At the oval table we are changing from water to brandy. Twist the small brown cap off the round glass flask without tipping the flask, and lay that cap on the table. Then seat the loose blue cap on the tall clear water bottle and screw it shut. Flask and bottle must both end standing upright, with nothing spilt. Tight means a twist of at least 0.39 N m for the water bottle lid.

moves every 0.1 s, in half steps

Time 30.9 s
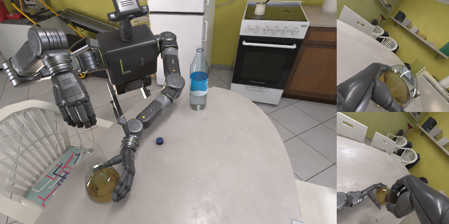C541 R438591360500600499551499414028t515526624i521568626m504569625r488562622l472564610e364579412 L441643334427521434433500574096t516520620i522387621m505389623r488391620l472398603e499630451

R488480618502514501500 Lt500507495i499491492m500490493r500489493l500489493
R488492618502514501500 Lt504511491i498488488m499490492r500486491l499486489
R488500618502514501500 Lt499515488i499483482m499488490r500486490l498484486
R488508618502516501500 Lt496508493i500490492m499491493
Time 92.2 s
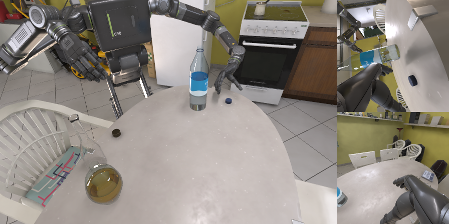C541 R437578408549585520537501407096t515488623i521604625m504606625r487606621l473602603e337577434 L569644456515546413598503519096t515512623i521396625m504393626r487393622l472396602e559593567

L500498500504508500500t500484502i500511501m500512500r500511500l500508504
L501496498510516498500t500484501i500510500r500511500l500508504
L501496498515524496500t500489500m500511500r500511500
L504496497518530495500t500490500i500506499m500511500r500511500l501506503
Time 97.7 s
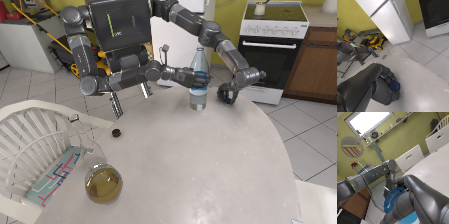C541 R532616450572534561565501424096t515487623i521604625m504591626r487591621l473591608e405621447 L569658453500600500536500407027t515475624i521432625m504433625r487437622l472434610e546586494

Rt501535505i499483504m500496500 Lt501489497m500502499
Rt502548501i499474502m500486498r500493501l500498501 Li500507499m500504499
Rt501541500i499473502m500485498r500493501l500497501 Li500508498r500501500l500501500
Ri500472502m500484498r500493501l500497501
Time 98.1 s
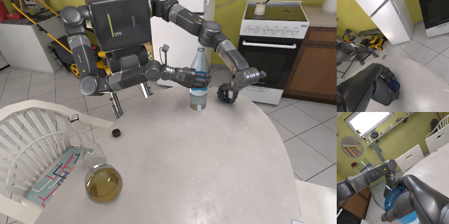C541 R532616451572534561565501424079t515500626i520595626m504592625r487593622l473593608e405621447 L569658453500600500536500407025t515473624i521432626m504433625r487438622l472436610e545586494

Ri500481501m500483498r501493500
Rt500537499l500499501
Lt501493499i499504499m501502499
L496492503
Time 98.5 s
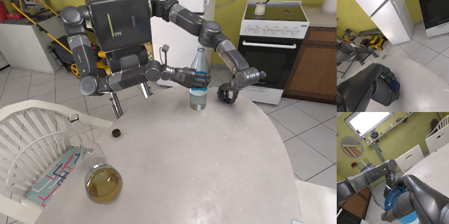C541 R532616450572534561565501424077t516501626i520593626m504592625r488593621l473593608e405621447 L569658453500600500536500407025t515474624i521433625m504434625r487438622l472436610e545586494

Rt499536500r500492500l500497501 L496486503
L497476501
L499462502
Rt498538499i501485501l500499500 L495444506e528466520
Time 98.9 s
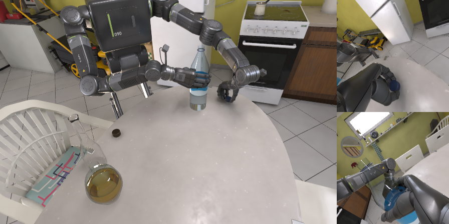C541 R532616450572534561565500424078t516499626i520592626m504592625r487593621l473592608e405621447 L569654453500600500536500407026t515474624i521433625m504433625r487438622l472436610e548584496

L487424514e541450535
L477410525500502500500i500505499e548436547
L469404536t501491498i500506499e547426554
Re504502506 L464400543500504500500t501490498e540418555
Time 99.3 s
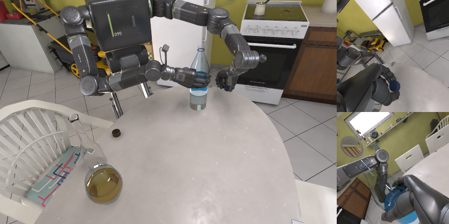C541 R532616450572534561565501424077t516501626i520592626m504592625r487593621l473592608e405621447 L566638457500600500535499406026t515474624i521433625m504433625r487438622l472436610e557572505

L461398544e532412549
L457398539501504503500i500507498m500504499e520410541
Rt497536499 L455398534t501490498e510412534
L452398526502504501500e501414525
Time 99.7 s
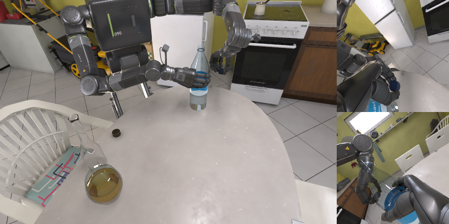C541 R532616451571534561565501424077t515501626i520592626m504592625r487593621l473592608e405621447 L558618465500600499533499406025t515473624i521433625m504434625r487438622l472436610e562554514

Re503500499 L448398522e492414516
L443398513502504501500e487422509
L439400506e480426499
L437400501500504500500e479434499
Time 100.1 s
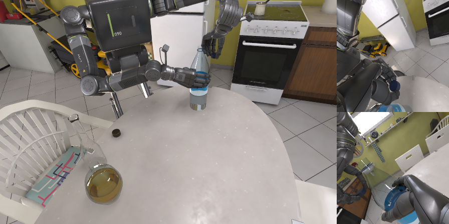C541 R532616451572534561565501424076t515501626i520592626m504592625r487593621l473592608e405622447 L548599468500600500531500405025t515474624i522433625m504434625r487438622l472436610e560539517

L437400497500504500500e474436494
L436402494e466432488
L435404493501502503500e455420487
Rt496536500i501485502r501492501l501499501 L441412479502504501500e441418476
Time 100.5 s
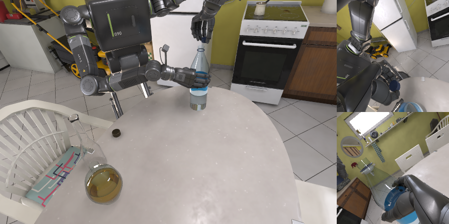C541 R532616451571534561565501424076t515501626i520592626m504592625r487593621l473592608e405621447 L537582467500600500529500404025t515474624i522433625m504434625r487438622l472436610e553524516

L455426450500504500500e421420451
L473450427500504500500e412438434
Rt497537500m500484499r500493500 L491480422500504500500e417464427
L502502436e439490438
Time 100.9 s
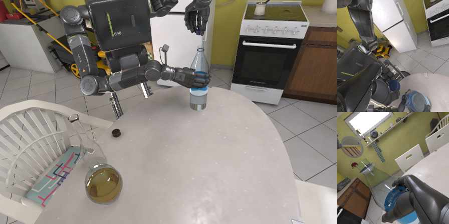C541 R531615451571534561565501424080t514498625i521594626m504592626r487593622l473593608e406621447 L529569455500600500526501403025t515474624i522433625m504434625r487438622l472436610e537512504

R499498502498500499500 L504514460e471508459
L501518483e498516481
L500518496e511518492
L500512500e512514497
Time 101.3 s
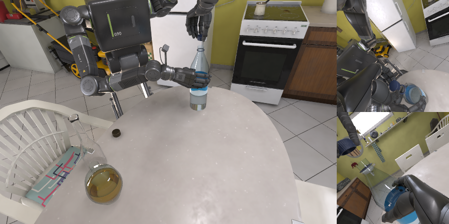C541 R531615451571534561565501424079t514498625i521594626m504591626r487593622l473593608e406622447 L530573449500600500525500403025t515474624i522433625m504434625r487438622l472436610e534514498

Rt499537500l500498501 L497508501e512512499
Le509510500
hold
Rl500496501
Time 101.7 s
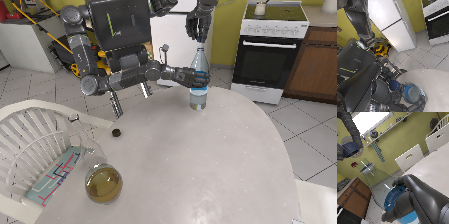C541 R531615451571534561565501424079t514499625i521594626m504592626r487593622l473593608e406621447 L530574449500600500525500403025t515474624i522433625m504434625r487438622l472436610e536516498

hold
hold
Rl500499501
hold
hold
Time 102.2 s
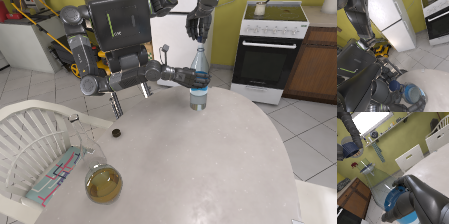C541 R531615451571534561565501424079t514499625i521594626m504591626r487593622l473593608e406621447 L530574449500600500525500403025t515474624i522433625m504434625r487438622l472436610e536516498

L497502501
L497508501
L497516501
L496518498
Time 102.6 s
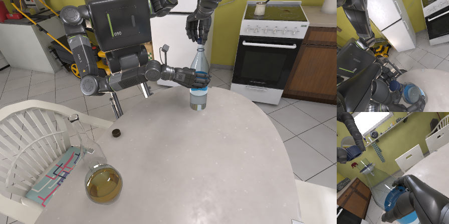C541 R531615451571534561565501424079t514499625i521594626m504591626r487593622l473593608e406621447 L530576449500600500525500403025t515474624i522433625m504434625r487438622l472436610e536516498

L496514498
L497508501
hold
hold
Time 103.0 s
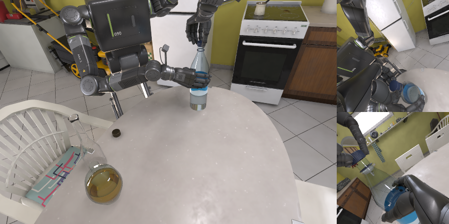C541 R531615451571534561565501424079t514499625i521594626m504591626r487593622l473593608e406621447 L530578449500600500525500403025t515474624i522433625m504434625r487438622l472436610e537517498

L497498501
Rt499535500l500498501
hold
hold
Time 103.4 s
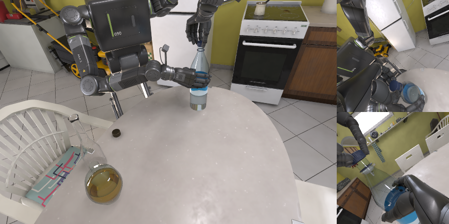C541 R531616451572534561565501424078t514499625i521594626m504591626r487593622l473592608e406621447 L530578449500600500525500403025t515474624i522433625m504434625r487438622l472436610e537517498

Rr500492501l500495502 L497500501
L496504500
L496508500
Rr500493500l500497501 L497508501
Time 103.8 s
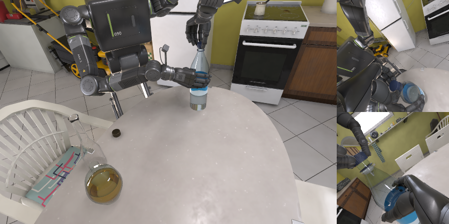C541 R531616451572534561565501424078t514499625i521594626m504591626r487593622l472592608e406621447 L530580449500600500525500403025t515474624i522433625m504434625r487438622l472436610e537518497

L496510503
L496510503
L497506501
hold
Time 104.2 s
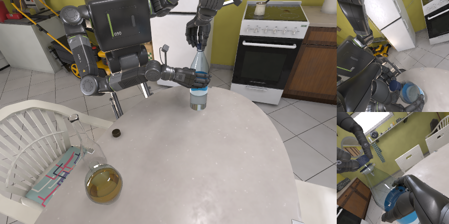C541 R531616451572534561565501424078t514499625i521594626m504591626r487593622l472592608e405622447 L530581449500600500525500403025t515473624i522433625m504434625r487438622l472436610e537518497

hold
L497502501500522500500t503483495i499509498m500505498
L497502501500546500500t503478493i499512497m500507497
L497502501500576500500e485488495
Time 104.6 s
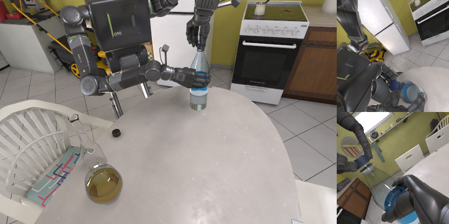C541 R531616451572534561565501424078t514499625i521594626m504591626r487593622l472592608e406622447 L530581449500600500506500400024t517472624i521433625m504434624r487438622l472436610e537518497

L497500501500596500500i499513497r500501500l500501500
Rl501496501 L496500498500610500500t501479494
L496502498500612500500e500480522
Rl501498501 L497502501498612499500
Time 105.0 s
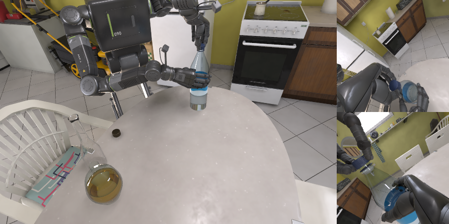C541 R531616450572534561565501424078t515499625i521594626m504591626r487593622l473592608e406622448 L529581448499600500437500422024t517472624i521433626m504434624r487439622l472437610e535514499

L497500501498610499500
L497500501500612500500e529486551
L497502501501612498500
L497502501500612500500
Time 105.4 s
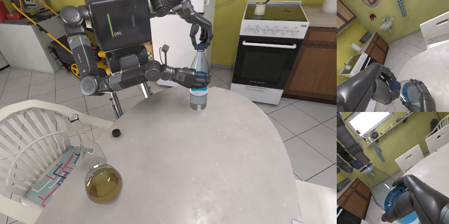C541 R531616450572534561565501424078t514500625i521594626m504591626r487593622l473592608e406622447 L529582449500600500401500487024t516472624i521433626m504434624r487439622l472437610e540511509

L497502501500612500500t500480494i500514496
L497502501500612500500e559524586
L496502503498612499500
L496502503500612500500
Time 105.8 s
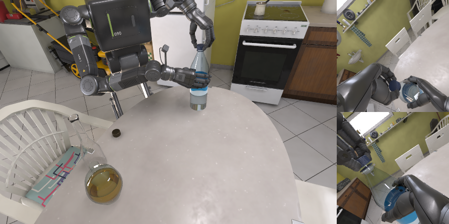C541 R531616450572534561565501424078t514499625i521594626m504591626r487593622l473592608e405621447 L529582449500600501419500559024t515472624i522433625m504434624r487439622l472437610e551516525

L496500503500608500500
L496500503498590499500e540554570
L497500501497566501500t501484496i499509498m500505499
L496500500498538499500t501495499i500503500m500502500
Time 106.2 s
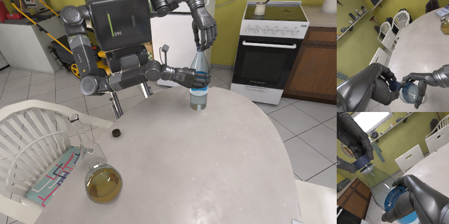C541 R531616451572534561565501424078t514500625i521594626m504591626r487593622l473592608e405622447 L529582449500600500463500593024t515473624i522433626m503434625r487439622l472437610e560526539

L497500501500516500500t500501500i500499500m500499500r500499500l500499500
Lt500501500i500499500r500498500l500498500
Lt500501500i500498500m500498500r500497500l500497500
L497500501t500502500i500498500m500497500r500497500l500497500
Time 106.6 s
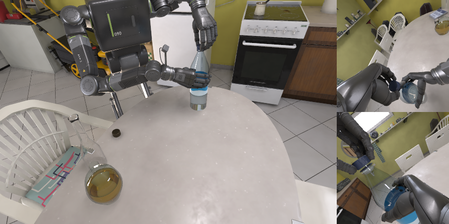C541 R531616451572534561565501424078t514499625i521594626m504591626r487593622l473592608e405622447 L529582449500600500466500594028t515475624i522431626m503432625r487437622l472435610e561528540

Lt500506500i500495500m500494500r500493500l500493500
Lt500507499m500494500r500490500l500489500
Lt500504500m501497501r500490500
Li499498500r500494500
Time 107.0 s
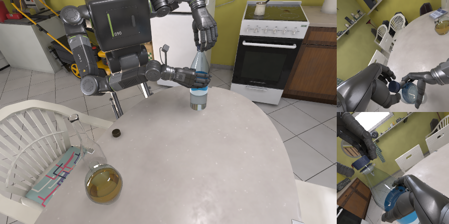C541 R532616451572534561565501424078t514499625i521594626m504591626r487593622l473592608e406622447 L529582449500600500466500594040t515481624i522427626m504426625r487426622l472424610e561528540

L497498501500496500500t500501500i499497499m500498500r500496500l500497500
L497498501500480500500m500498500
L497498501500458500500
L496496500500430500500e469452450
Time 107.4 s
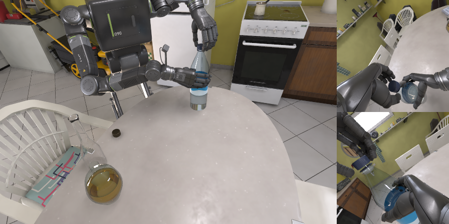C541 R532616451572534561565501424078t514499625i521594626m504591626r487593622l473592608e405622447 L529582449500600500448500586043t515482624i521424625m504425625r487424622l472422610e560526537

L496496498500408500500i500500501
L496496498501396498500
L498496499501392498500e439452409
Rt500534500r501492501l500497501 L498496499501394498500
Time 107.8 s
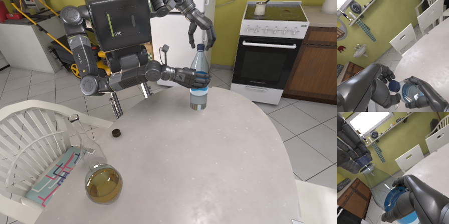C541 R531616451572534561565501424078t515499625i521594626m504591626r487593622l473592608e405622447 L529582448500600500405500531043t515482624i521424626m504425625r487424622l472422610e550515522

L500496500500394500500
L499498502500394500500e449488427
Rr500493500 L499498502500392500500
L497496501501394498500
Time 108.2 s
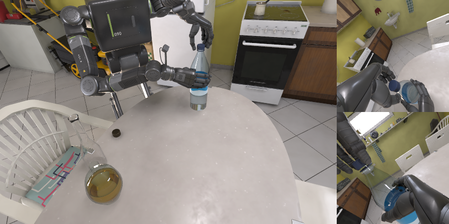C541 R532616451572534561565500424078t515500625i521594626m504591626r487593622l473592608e406622447 L529582448500600500409499459043t515482624i521424626m504425625r487424622l472422610e540512507

L499496502503396499500e470512448
L499498502502396501500
L499498502500398500500
L499498502500414500500
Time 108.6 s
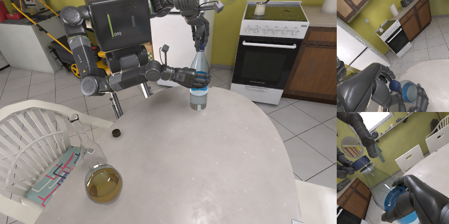C541 R532616451572534561565500424078t515500625i521594626m504591626r487593622l473592608e406622447 L530582448500600500457500409043t515482624i521424626m504425625r487424622l472422610e535515498

L499496502500436500500
L496496503500464500500
L496498503e496498498
hold
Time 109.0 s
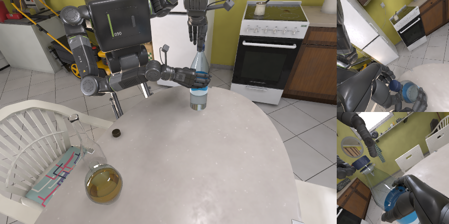C541 R532616451572534561565500424078t515500625i521594626m504591626r487593622l473592608e406622448 L530582449500600500479500402043t515482624i521424626m504425625r487424622l472422610e535517497

hold
hold
hold
Lt500499501i500502500m500501500r500503500l500502500
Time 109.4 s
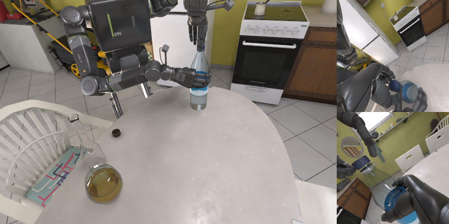C541 R532616451572534561565500424078t515500625i521594626m504591626r487593622l473592608e406622448 L530582449499600500479500402043t515482624i521424626m504425625r487424622l472422610e535517497

L497496501t501491499i500506499m500503499
Lt500498500i500503500m500502500l500500499
Lt501493499i500505499m500503500l500501500
Lt500500501i500502500r500504500l500501500
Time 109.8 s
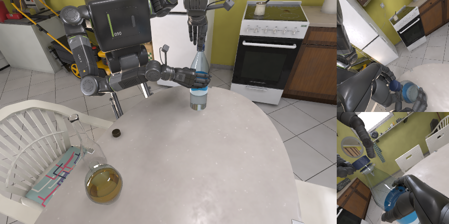C541 R532616451572534561565500424078t515500625i521594626m504591626r487593622l473592608e406622447 L530581449499600500478500402033t515476624i521430625m504428625r487427622l472424609e535517497

L499498502t500494500i500508500m500507500r500509500l500507500
Lt500492500i500509500m500511500r500511500l500512500
Lt500492498i500504499m500502499r500504500l500507500
Lt502478493i500510496m500502498
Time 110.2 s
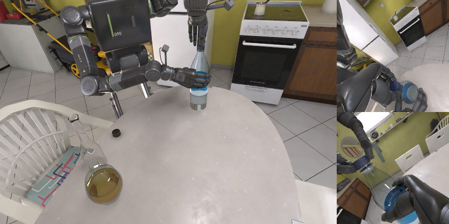C541 R532616451572534561565500424078t515500625i521594626m504591626r487593622l473592608e406622447 L530581449499600500478500402026t515474624i521433626m504433625r487436622l472434609e535517497

Rt499535500i501484501m500485499 Lt504464484i499517493m500505496
L497498501498504499500t504465484i499520493m500508496
L497496501498518499500t505465484i499523492m501512496r500502500l500501500
L496496503500538500500t505467485i499524492l501502500
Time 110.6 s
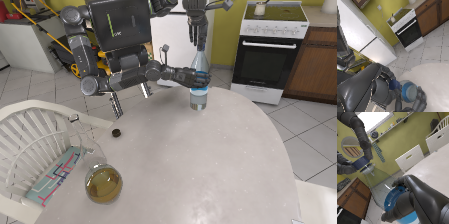C541 R532616451572534561565500424077t515500625i521592626m504591626r487593622l473592608e406622448 L530582449500600500471500404023t516470623i521432625m504432624r487435622l472433609e535516497

L496496503500562500500
L497498501500580500500
L497498501500590500500e507480528
L497498501500590500500
